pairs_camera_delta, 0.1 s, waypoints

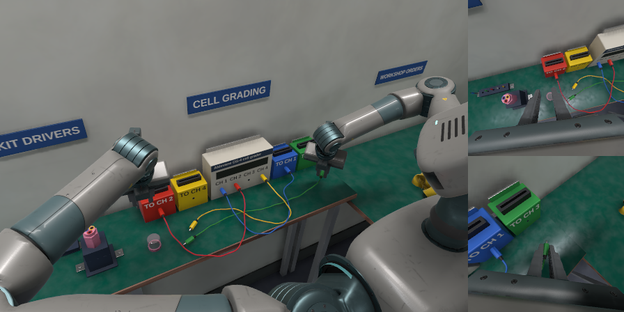R 321 62 1190, 17 45 88, 91 26 -31, 14. L -238 111 848, -19 43 88, 93 -20 30, 29. Camera 820, 3 -79 -61

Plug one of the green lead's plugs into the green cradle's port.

R: position x=+2 y=-4 z=+4 rotation rx=+0.2 ry=-6.9 rz=-4.9 grip=-14 | L: position x=+0 y=+0 z=+0 rotation rx=+0.0 ry=-0.5 rz=-0.2
